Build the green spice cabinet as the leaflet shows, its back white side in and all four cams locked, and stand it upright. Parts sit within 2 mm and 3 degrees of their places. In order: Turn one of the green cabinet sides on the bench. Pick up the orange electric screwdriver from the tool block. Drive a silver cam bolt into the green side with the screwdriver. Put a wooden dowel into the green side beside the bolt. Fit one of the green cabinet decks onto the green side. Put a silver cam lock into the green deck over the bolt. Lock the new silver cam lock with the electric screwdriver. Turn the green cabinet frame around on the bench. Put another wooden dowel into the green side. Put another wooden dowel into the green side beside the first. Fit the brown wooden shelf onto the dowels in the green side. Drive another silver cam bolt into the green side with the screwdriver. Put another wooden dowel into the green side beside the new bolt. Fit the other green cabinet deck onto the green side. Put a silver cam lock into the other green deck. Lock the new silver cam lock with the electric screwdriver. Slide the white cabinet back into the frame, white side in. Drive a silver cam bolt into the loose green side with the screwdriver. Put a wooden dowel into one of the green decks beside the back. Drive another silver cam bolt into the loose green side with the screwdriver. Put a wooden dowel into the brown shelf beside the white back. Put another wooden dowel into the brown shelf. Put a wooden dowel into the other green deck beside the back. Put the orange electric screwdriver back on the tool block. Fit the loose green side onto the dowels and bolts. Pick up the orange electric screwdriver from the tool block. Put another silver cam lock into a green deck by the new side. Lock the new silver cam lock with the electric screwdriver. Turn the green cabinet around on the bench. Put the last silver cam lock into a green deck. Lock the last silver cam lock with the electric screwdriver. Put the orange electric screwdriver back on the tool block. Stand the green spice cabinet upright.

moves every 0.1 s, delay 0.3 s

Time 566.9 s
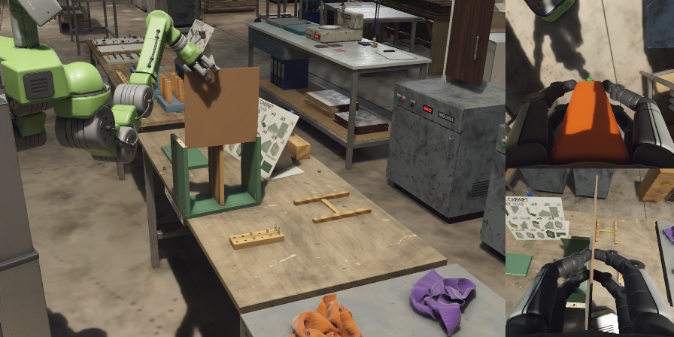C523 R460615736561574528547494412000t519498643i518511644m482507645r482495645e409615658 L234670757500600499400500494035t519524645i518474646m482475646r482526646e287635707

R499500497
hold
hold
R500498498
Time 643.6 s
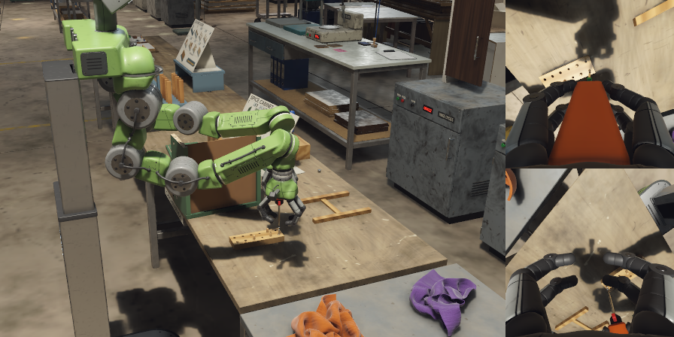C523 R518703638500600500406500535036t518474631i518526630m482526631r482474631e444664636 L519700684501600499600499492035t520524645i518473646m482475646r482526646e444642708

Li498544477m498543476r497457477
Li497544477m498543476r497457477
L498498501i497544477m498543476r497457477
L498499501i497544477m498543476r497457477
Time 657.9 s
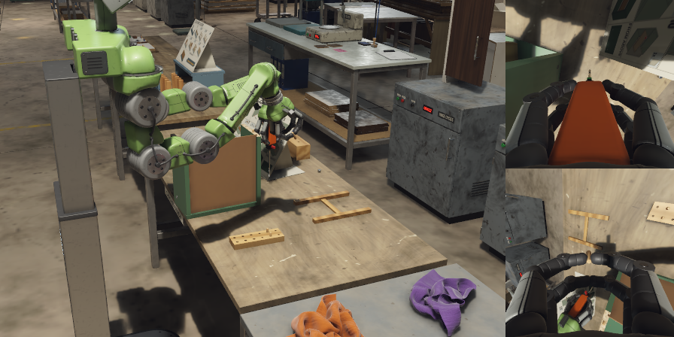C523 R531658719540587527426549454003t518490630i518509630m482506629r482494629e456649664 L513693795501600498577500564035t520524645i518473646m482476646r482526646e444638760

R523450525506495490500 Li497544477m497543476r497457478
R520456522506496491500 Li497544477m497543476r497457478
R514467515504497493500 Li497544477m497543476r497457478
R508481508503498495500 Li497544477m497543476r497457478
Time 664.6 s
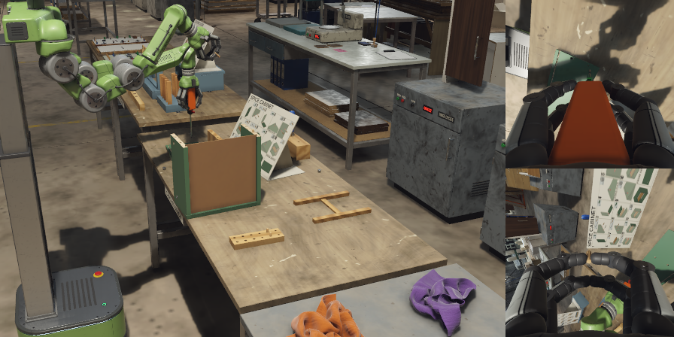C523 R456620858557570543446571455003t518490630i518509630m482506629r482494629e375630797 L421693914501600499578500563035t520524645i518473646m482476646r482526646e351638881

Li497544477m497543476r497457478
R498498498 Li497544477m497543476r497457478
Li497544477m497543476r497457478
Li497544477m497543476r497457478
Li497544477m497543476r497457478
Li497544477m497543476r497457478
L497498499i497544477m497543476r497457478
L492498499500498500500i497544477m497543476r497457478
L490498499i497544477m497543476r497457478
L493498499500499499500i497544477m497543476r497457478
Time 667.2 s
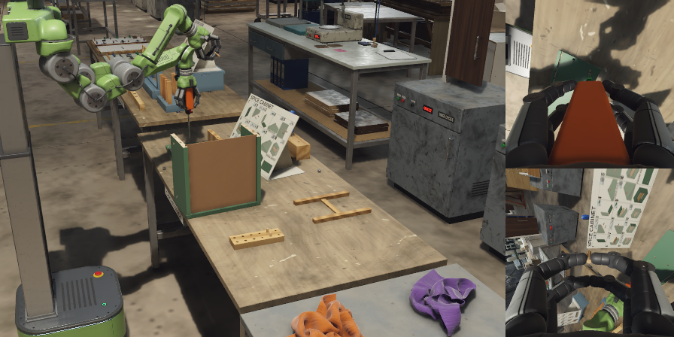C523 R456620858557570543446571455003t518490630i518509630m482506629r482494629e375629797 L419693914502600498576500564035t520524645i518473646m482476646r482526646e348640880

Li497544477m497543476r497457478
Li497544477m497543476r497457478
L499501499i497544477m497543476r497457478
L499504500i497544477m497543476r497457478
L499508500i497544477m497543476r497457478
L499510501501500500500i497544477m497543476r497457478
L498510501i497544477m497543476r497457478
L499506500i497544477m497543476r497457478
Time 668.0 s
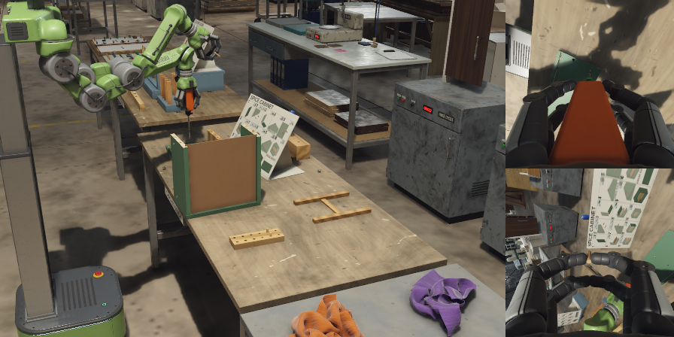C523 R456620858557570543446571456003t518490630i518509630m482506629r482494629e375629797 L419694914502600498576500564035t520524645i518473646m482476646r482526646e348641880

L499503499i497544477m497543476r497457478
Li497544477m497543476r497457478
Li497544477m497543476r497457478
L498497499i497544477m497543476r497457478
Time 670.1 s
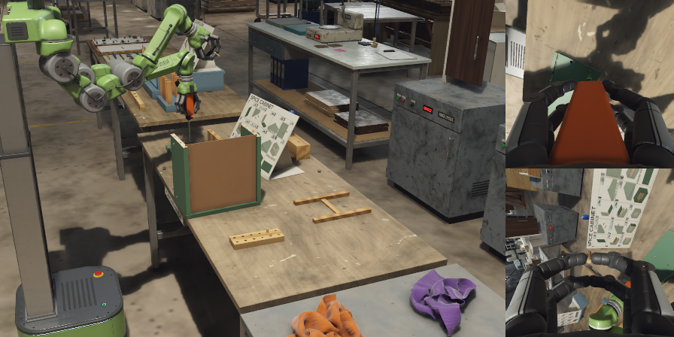C523 R456620858557570543446571455003t518490630i518509630m482506629r482494629e375629797 L419700915502600499576499564035t520524645i518473646m482476646r482526646e348644881

L499498498i497544477m497543476r497457478
Li497544477m497543476r497457478
Li497544477m497543476r497457478
Li497544477m497543476r497457478
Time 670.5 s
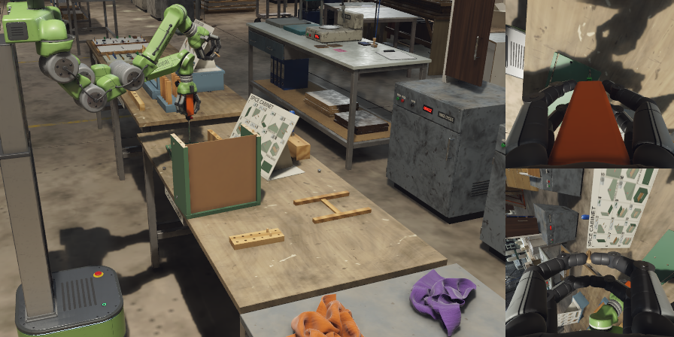C523 R456620858557570543446571455003t518490630i518509630m482506629r482494629e375629797 L419700915502600499576499564035t520524645i518473646m482476646r482526646e348644881

L499500499i497544477m497543476r497457478
L499501499i497544477m497543476r497457478
L498502498i497544477m497543476r497457478
L498503498i497544477m497543476r497457478
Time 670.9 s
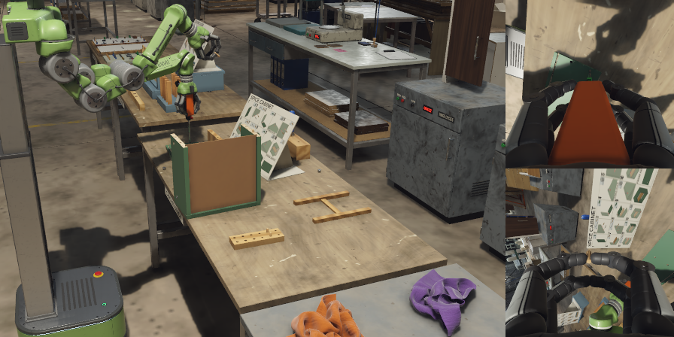C523 R456620858557570543446571455003t518490630i518509630m482506629r482494629e375629797 L419700915502600499576499564035t520524645i518473646m482476646r482526646e348644881

Li497544477m497543476r497457478
L498504499i497544477m497543476r497457478
Li497544477m497543476r497457478
L498505499500500501500i497544477m497543476r497457478
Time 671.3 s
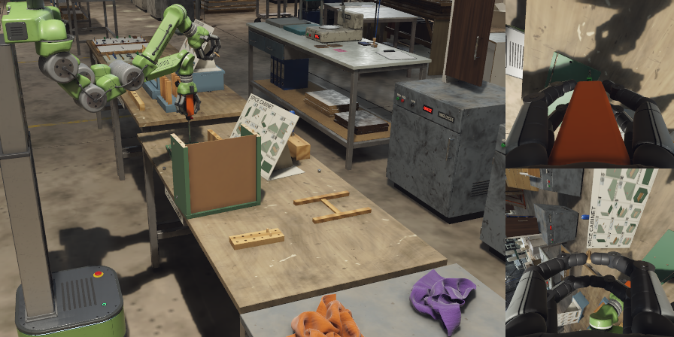C523 R456620858557570543446572456003t518490630i518509630m482506629r482494629e375629797 L419700915502600499576499564035t520524645i518473646m482476645r482526646e348644881

Li497544477m497543476r497457478
Li497544477m497543476r497457478
Li497544477m497542476r497457478
Li497544477m497542476r497457478
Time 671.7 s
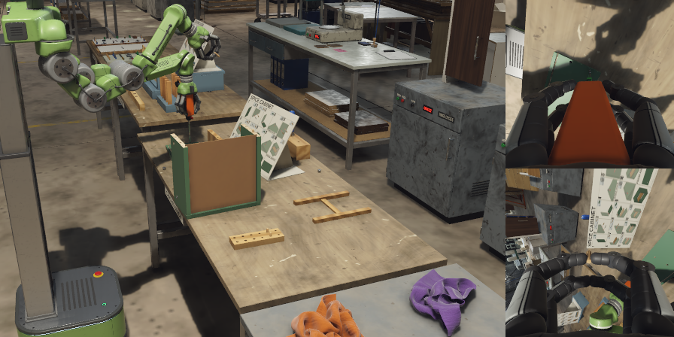C523 R456620858557570543446572456003t518490630i518509630m482506629r482494629e375629797 L419701915502600499576499565035t520524645i518473646m482476645r482526646e349644881

Li497544477m497543476r497457478
Li497544477m497542476r497457478
Li497544477m497542476r497457478
Li497544477m497542476r497457478
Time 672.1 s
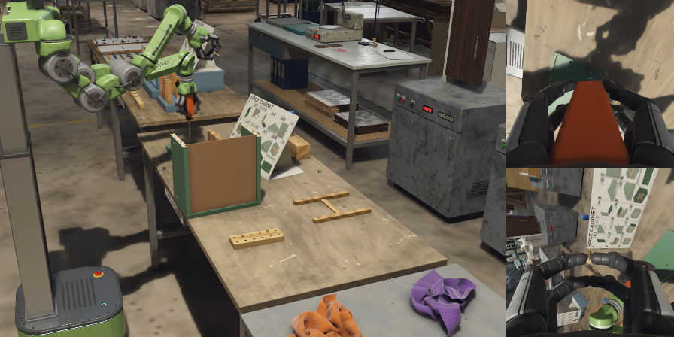C523 R456620858557570543446572456003t518490630i518509630m482506629r482494629e375629797 L419701915502600499576499565035t520524645i518473646m482476645r482526646e349644881

Li497544477m497542476r497457478
L498505499i497544477m497542476r497457478
Ri500485490 Li497544477m497542476r497457478
Li497544478m497542477r497457479
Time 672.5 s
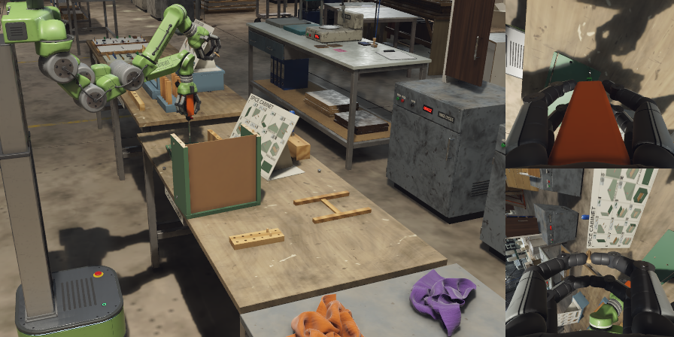C523 R456620858557570543446572456003t518490630i518509630m482506629r482494629e375629797 L419701915502600499576499565035t520524645i518473646m482476645r482526646e349644881

Li497544478m497542477r497457479
Li497544477m497542476r497457478
Li497544478m497542477r497457478
L498505499i497544478m497542477r497457478
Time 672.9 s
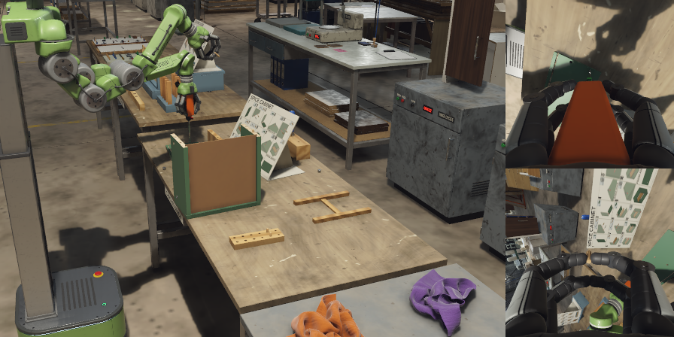C523 R456620858557570543446572456003t518490630i518509630m482506629r482494629e375629797 L419701915502600499576499565035t520524645i518473646m482476645r482526646e349644881

Li497544477m497542476r497457478
Li497544477m497542476r497457478
Li497544477m497542476r497457478
Li497544478m497542477r497457479
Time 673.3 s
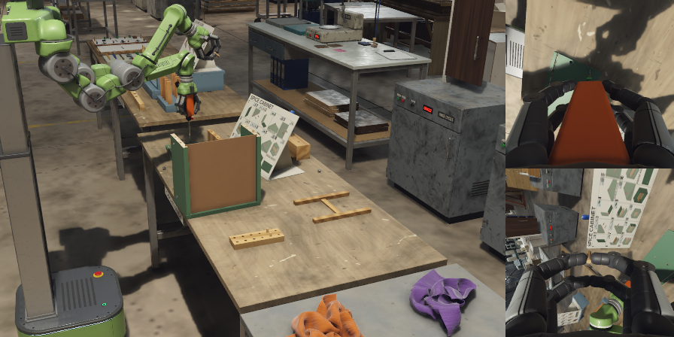C523 R456620858557570543446572456003t518490630i518509630m482506629r482494629e375629797 L419701915502600499576499565035t520524645i518473646m482476645r482526646e349644881

Li497544478m497542477r497457479
Li497544478m497542477r497457478
Li497544478m497542477r497457478
Li497544477m497542476r497457478
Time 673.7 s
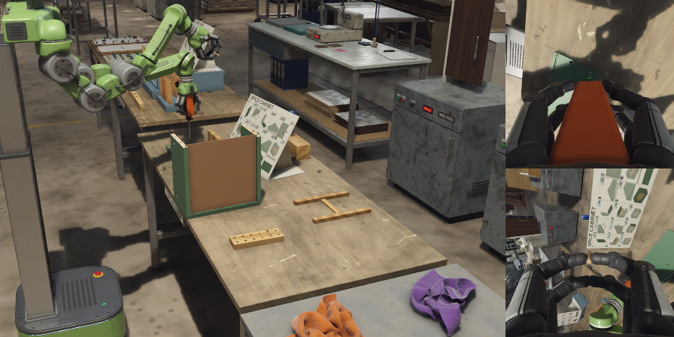C523 R456620858557570543446572456003t518490630i518509630m482506629r482494629e375629797 L419701915502600499576499565035t520524645i518473646m482476645r482526646e349644881

Li497544477m497542476r497457478
L498506499i497544477m497542476r497457478
L498509499i497544478m497542477r497457478
L498510499t499470486i497544478m497542477r497457479
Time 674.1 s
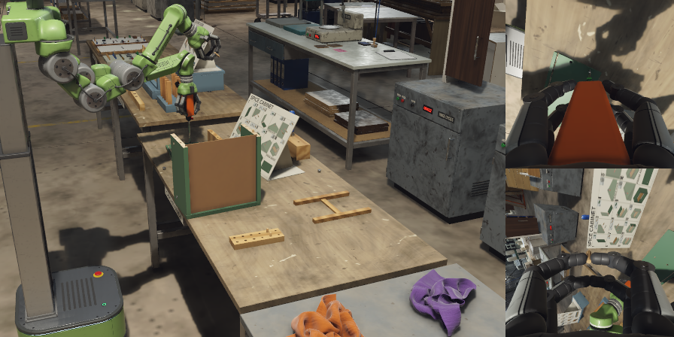C523 R456620858557570543446572456003t518490630i518509630m482506629r482494629e375629797 L419701915502600499576499565035t520524645i518473646m482476645r482526646e349644881

L498511499i497544478m497542477r497457479
Li497544478m497542477r497457478
L498512499
L498512499
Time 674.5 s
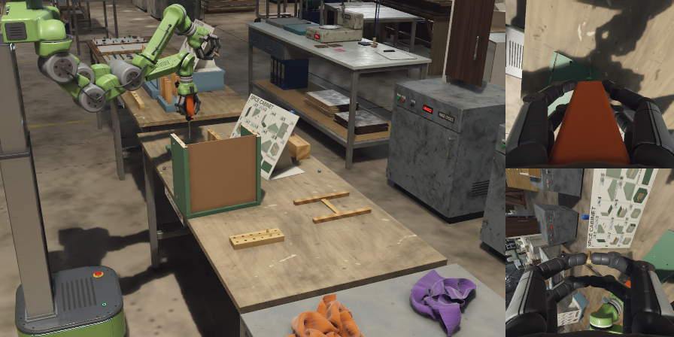C523 R456620857557570543446572456003t518490630i518509630m482506629r482494629e375629797 L419701915502600499576499565035t520524645i518473646m482476645r482526646e349644881

L498512499
R500500500 L498512499
hold
hold
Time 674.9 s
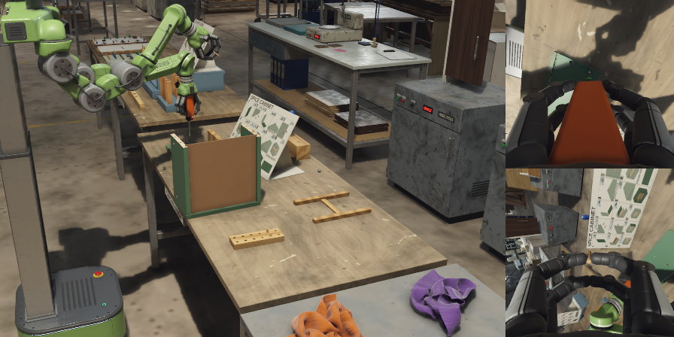C523 R456620857557570543446572456003t518490630i518509630m482506629r482494629e375629797 L419701915502600500576499565035t520524645i518473646m482476645r482525646e349644881

hold
hold
L497511499
L497512499
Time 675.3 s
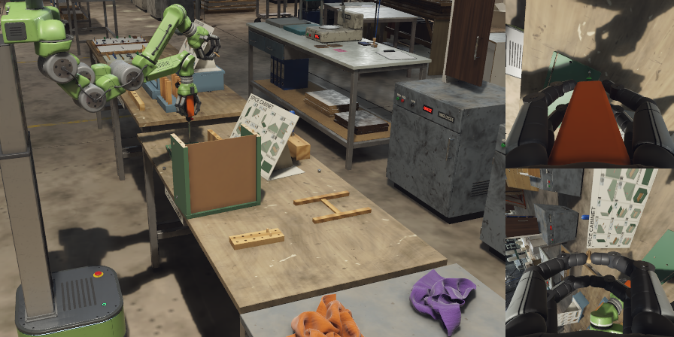C523 R456620857557570543446572456003t518490630i518509630m482506629r482494629e375629797 L419702915502600499576499565035t520524645i518473646m482476645r482526646e349644881

hold
L498512499
L498512499
L498513499
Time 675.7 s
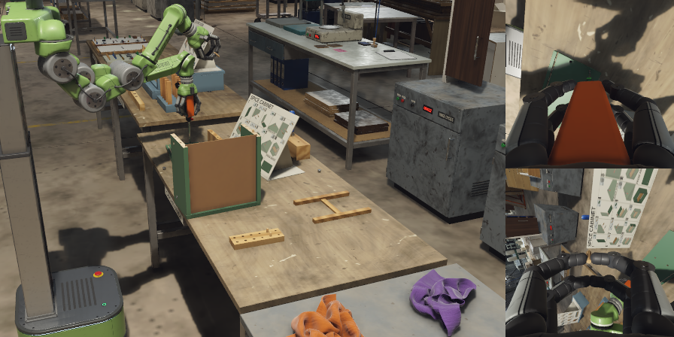C523 R456620857557570543446572456003t518490630i518509630m482506629r482494629e375629797 L419702915502600500576499565035t520524645i518473646m482476645r482526646e349645881

hold
hold
hold
hold
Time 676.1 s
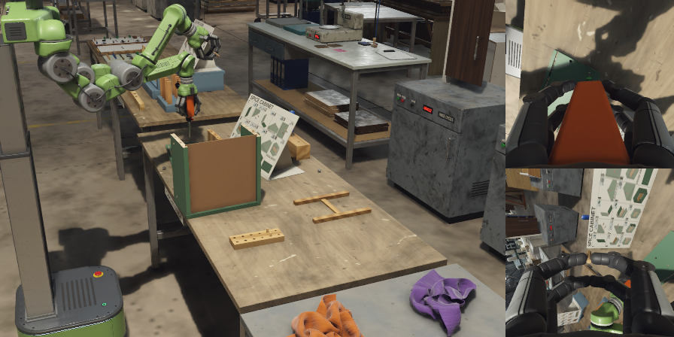C523 R456620857557570543446572456003t518490630i518509630m482506629r482494629e375629797 L419702915502600500576499565035t520524645i518473646m482476645r482525646e349645881

hold
L497512499
hold
hold
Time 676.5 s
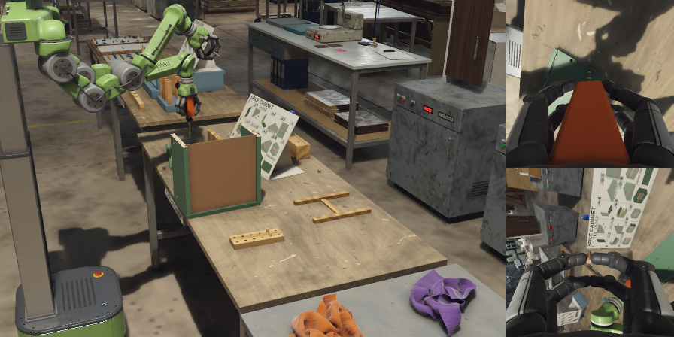C523 R456620857557570543446572456003t518490630i518509630m482506629r482494629e375629797 L419703915502600500575499566035t520524645i518473646m482476645r482526646e349645881

L497508499
L497502499499503501500
L498492499
L498481498499502500500
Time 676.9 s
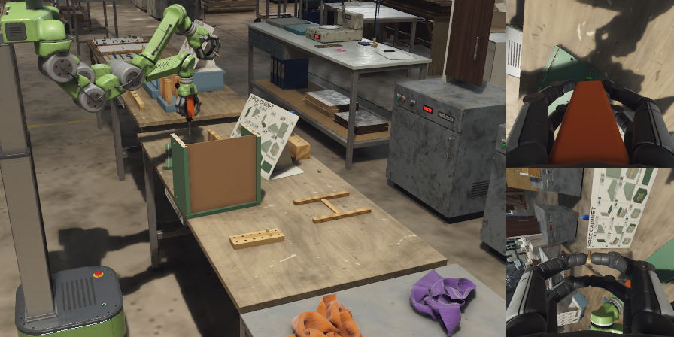C523 R456620857557570543446572456003t518490630i518509630m482506629r482494629e375629797 L419702915502600500575499566035t520524645i518473646m482476645r482526646e349645881

L498474498
L497476498500501500500
L497485498
hold
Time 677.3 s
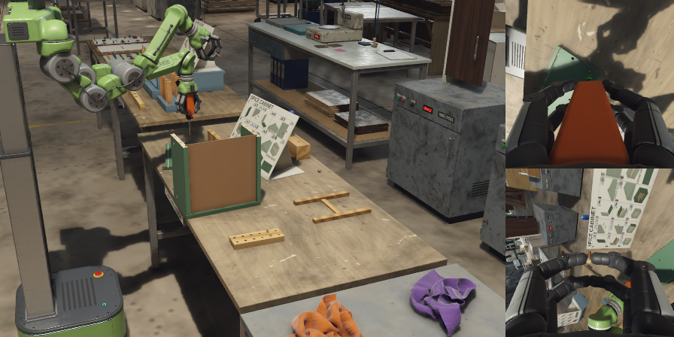C523 R457620858557570543446571455003t518490630i518509630m482506629r482494629e375629797 L419698915501600498577500564035t520524645i518473646m482476645r482526646e349643881

hold
hold
hold
hold
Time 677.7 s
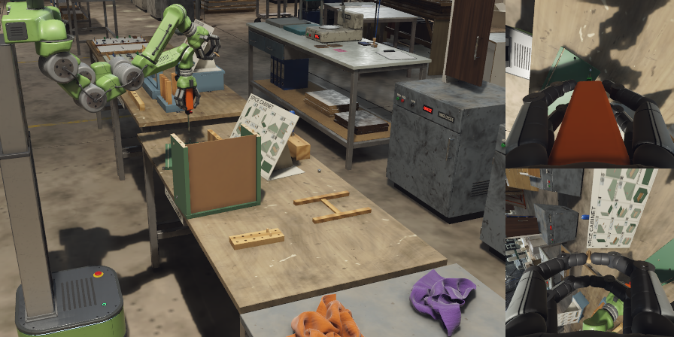C523 R456620858557570543446572456003t518490630i518509630m482506629r482494629e375629797 L418693915501600498577500563035t520524645i518473646m482476645r482526646e349640881

hold
hold
L499498498
hold
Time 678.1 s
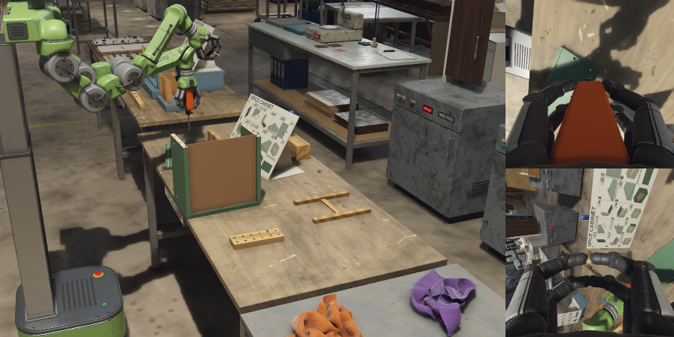C523 R456620858557570543446571455003t518490630i518509630m482506629r482494629e375629797 L419694915501600498577500563035t520524645i518473646m482476645r482526646e349640881

hold
hold
L495495501500498500500
L491491505500496500500
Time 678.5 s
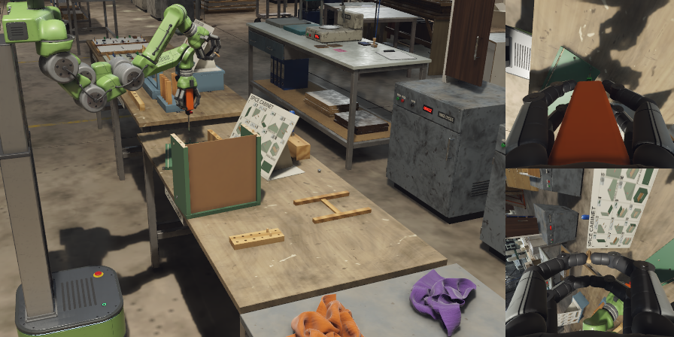C523 R456620858557570543446571455003t518490630i518509630m482506629r482494629e375629797 L419694915501600498577500563035t520524645i518473646m482476645r482526646e349640881

L485485510500494500500
L480479516501491500500
L474475521501488501500
L471472523501486501500
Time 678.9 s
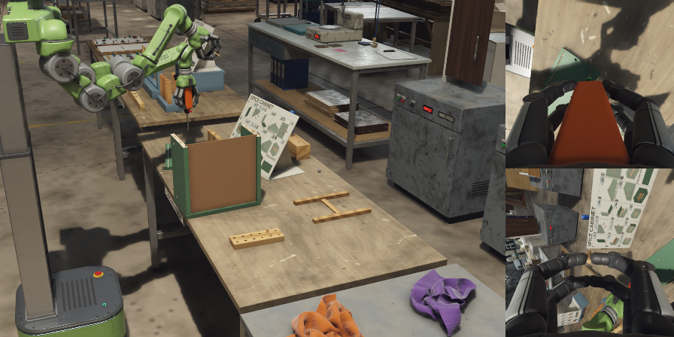C523 R456620858557570543446571456003t518490630i518509630m482506629r482494629e375629797 L417691917501600498575501566035t520524645i518473646m482476645r482526646e348640882

L470471524500486501500
L470471524500486501500
L472474522501487501500
L477478518501489501500
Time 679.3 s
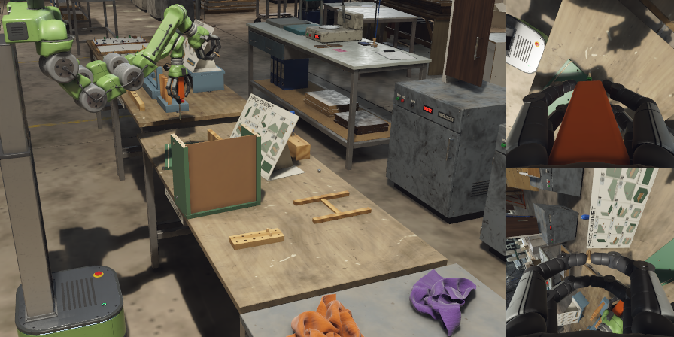C523 R456620858557570543446571455003t518490630i518509630m482506629r482494629e375629797 L406681927501600499561500579035t520524645i518473646m482476645r482526646e342637885

L484483512500492501500
L490488507500495501500
L494495502
L498497499
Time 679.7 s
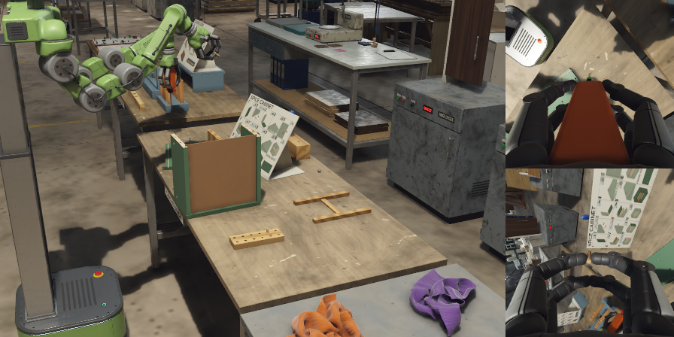C523 R456620858557570543446571455003t518490630i518509630m482506629r482494629e375629797 L395671936501600500546499589035t520524645i518473646m482476645r482526646e337631889

hold
hold
hold
B500496500
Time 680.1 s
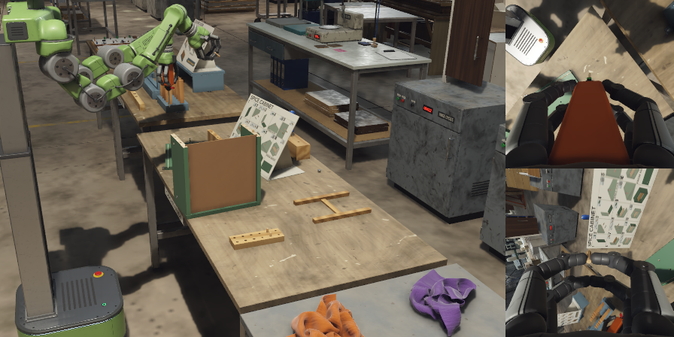C523 R456620858557570543446571455003t518490630i518509630m482506629r482494629e375629797 L393670938500600500543500590035t520524645i518473646m482476645r482526646e336629890

B501490500
B502483500
B502476500
B503468500
B504462500
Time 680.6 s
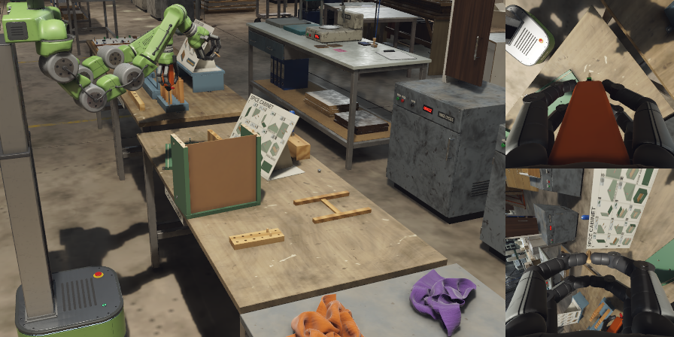C523 R456620857557570543446571455003t518490630i518509630m482506629r482494629e376629795 L394670937500600500543500590035t520524645i518473646m482476645r482526646e337629888

B504457500
B504452500
B505446500
B505442499
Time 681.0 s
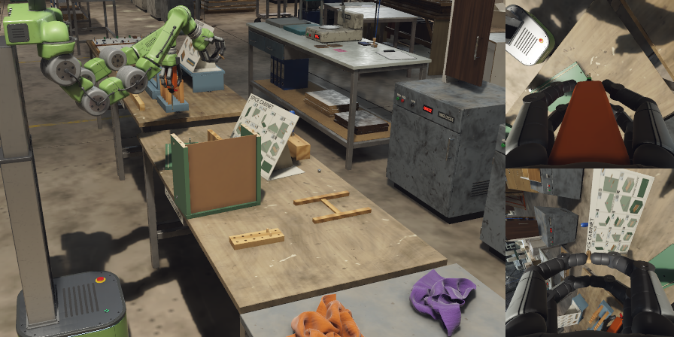C523 R463620844557570543446571455003t518490630i518509630m482506629r482494629e382630783 L400670924500600500543500590035t520524645i518473646m482476645r482526646e343629876

B505439499
B506436500
B506433500
B506431500
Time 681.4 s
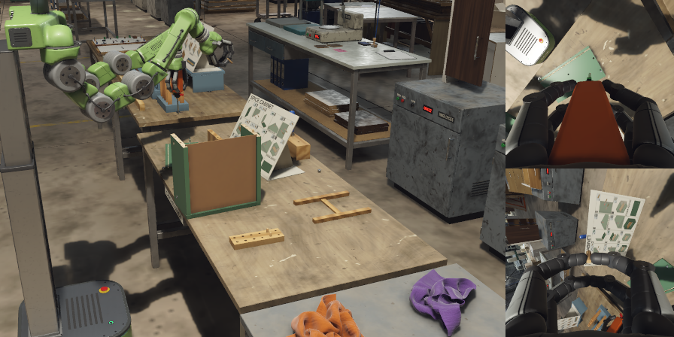C523 R472620823557570543446571455003t518490630i518509630m482506629r482494629e392629762 L409670903500600500543500590035t520524645i518473646m482476645r482526646e353629855

B506431499
B507430499
B507431500
B506433500
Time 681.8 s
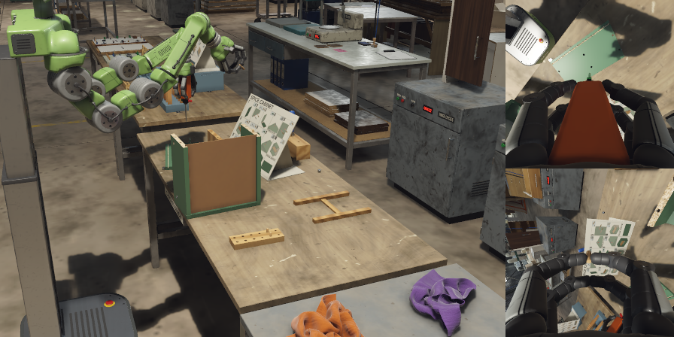C523 R485620796557570543446571456003t518490630i518509630m482506629r482494629e404629735 L422670876500600500543500590035t520524645i518473646m482476645r482526646e365629828

B506435500
B506438500
B505441500
B504445499
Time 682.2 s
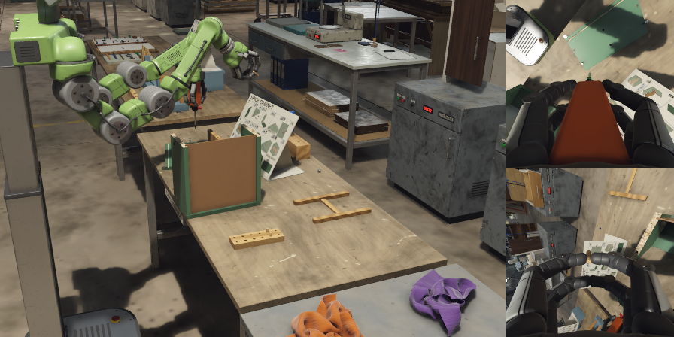C523 R498620768557570543446571456003t518490630i518509630m482506629r482494629e417629707 L436670848500600500543500590035t520524645i518473646m482476645r482526646e378629800

B504449499
B505454500
B504461500
B503467500
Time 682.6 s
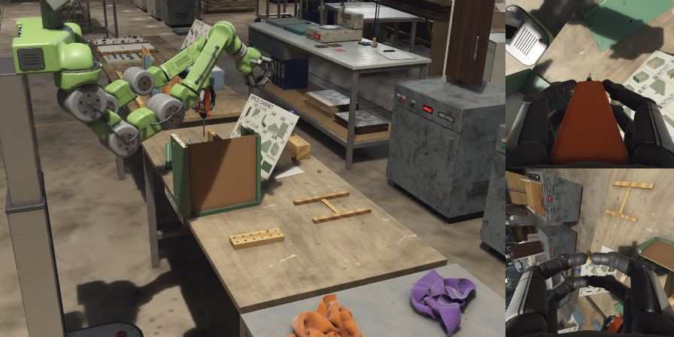C523 R509620743557570543446571456003t518490630i518509630m482506629r482494629e428629683 L447669824500600500544500590035t520524645i518473646m482476645r482526646e389629777

B502474500
B502480500
B501487500
hold
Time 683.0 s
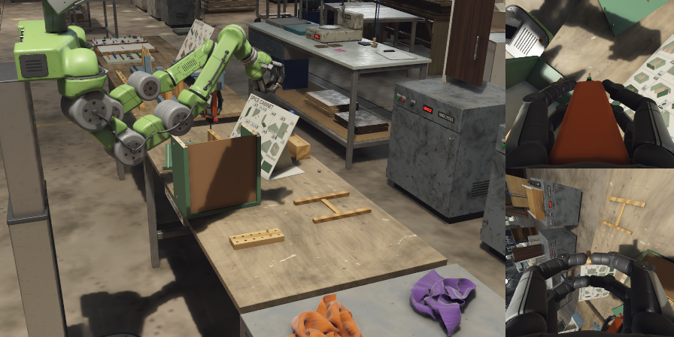C523 R517620726557570543446571456003t518490630i518509630m482506629r482494629e435629667 L455669807499600500544500590035t520524645i518473646m482476645r482526646e397629760

hold
hold
hold
L499498498
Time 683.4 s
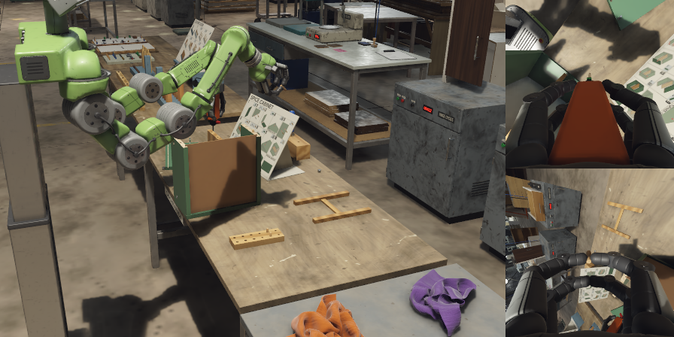C523 R519620721557570543446572456003t518490630i518509630m482506629r482494629e438629661 L457669801500600500544500590035t520524645i518473646m482476645r482526646e399629754

hold
hold
hold
hold
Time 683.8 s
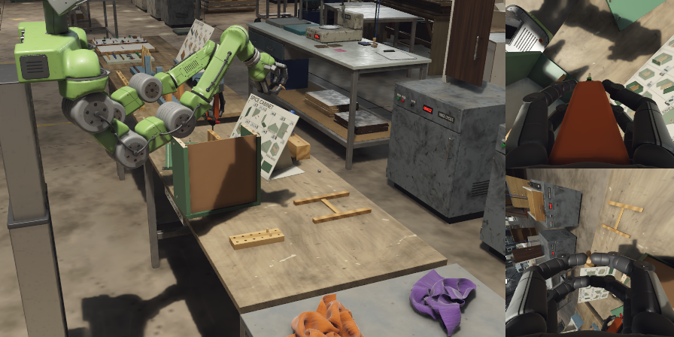C523 R519620723557570543446571456003t518490630i518509630m482506629r482494629e438629662 L456670803500600500544500590035t520524645i518473646m482476645r482526646e399629755

hold
hold
hold
hold
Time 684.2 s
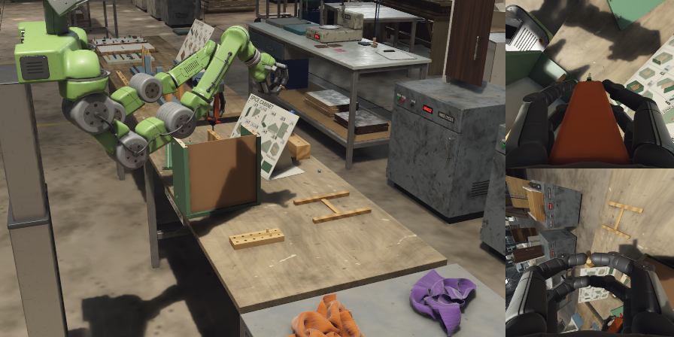C523 R519620722557570543446571456003t518490630i518509630m482506629r482494629e438629662 L457670802500600500544500590035t520524645i518473646m482476645r482526646e399629755

hold
hold
R495502500499501501500
R490506503498501503500
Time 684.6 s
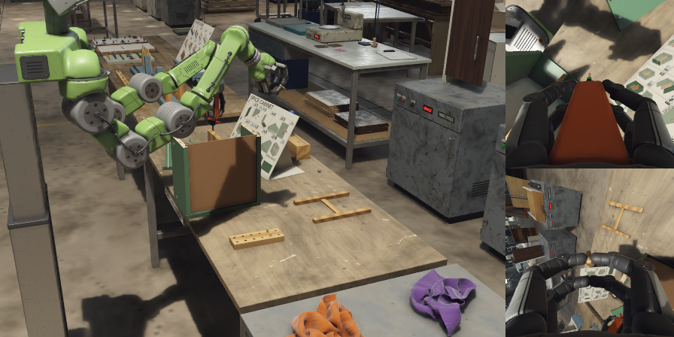C523 R519620722557570543446571456003t518490630i518509630m482506629r482494629e438629662 L457670802500600500544500590035t520524645i518473646m482476645r482526646e399629755

R481512508497502506500
R473517513495503509500
R468522516494504511500
R465525518493504512500
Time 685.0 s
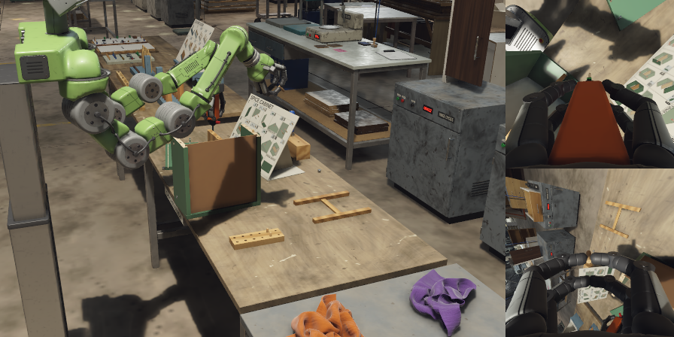C523 R517622723556572541444570455003t518490630i518509630m482506629r482494629e437629662 L457670802500600500544500590035t520524645i518473646m482476645r482526646e399629755

R463526518493504513500
R463525518493505513500
R464526518492505514500
R464527518492504514500
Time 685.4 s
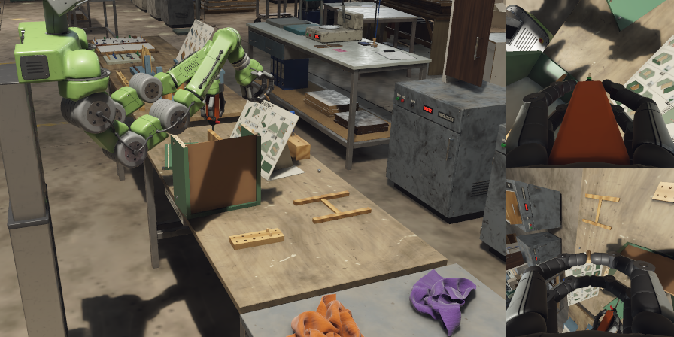C523 R504632730546583532432556453003t518490630i518509630m482506629r482494629e432628668 L456670802500600500544500590035t520524645i518473646m482476645r482526646e399629755

R463526519493504513500
R463526519493504513500
R463526518493504513500
R465526517493504513500
